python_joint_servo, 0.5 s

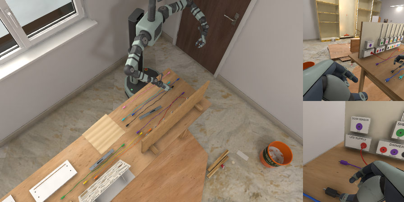R joints 37 81 93 113 -12 14 -54, 437 -279 51, 24 63 -74, 94 -34 1, 15, tips 12 20 105, 13 59 105, 5 37 62, -9 34 55. L joints 100 63 62 93 18 -42 -50, 490 191 222, -39 -68 -62, -87 50 0, 14, tips 13 -20 105, 13 -58 106, 5 -36 63, -8 -34 55. Torso joints 791. Base. Camera 766 -1427 1892, -20 44 -88, 88 48 5
right.servo_j([0.644, 1.405, 1.628, 1.974, -0.210, 0.248, -0.947])
right.gripper.move(0.015)
right.move_thumb(0.012, 0.020, 0.105)
right.move_index(0.013, 0.059, 0.105)
right.move_middle(0.005, 0.037, 0.062)
right.move_ring(-0.009, 0.034, 0.055)
left.servo_j([1.743, 1.105, 1.085, 1.624, 0.313, -0.726, -0.866])
left.gripper.move(0.014)
left.move_thumb(0.013, -0.020, 0.105)
left.move_index(0.013, -0.058, 0.106)
left.move_middle(0.005, -0.036, 0.063)
left.move_ring(-0.008, -0.034, 0.055)
torso.move(0.791)
base.move(0.000, 0.000, 0.000)

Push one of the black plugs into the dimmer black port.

right.servo_j([0.569, 1.251, 1.700, 1.857, -0.186, 0.232, -1.021])
right.gripper.move(0.009)
right.move_thumb(0.013, 0.027, 0.104)
right.move_index(0.013, 0.053, 0.105)
right.move_middle(0.005, 0.036, 0.062)
right.move_ring(-0.009, 0.034, 0.054)
left.servo_j([1.743, 1.107, 1.085, 1.625, 0.313, -0.725, -0.866])
left.move_middle(0.005, -0.036, 0.062)
left.move_ring(-0.008, -0.033, 0.056)
base.move(0.000, 0.000, 0.001)
